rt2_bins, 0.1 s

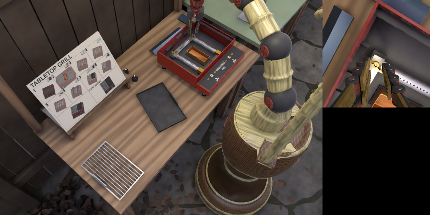R 589 -417 924, 0 0 -100, -95 -31 0, 22. Base. Camera 184 794 2218, 23 -44 -87, -89 -45 0

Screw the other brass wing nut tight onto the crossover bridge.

0 128 128 127 128 128 148 213 128 128 128
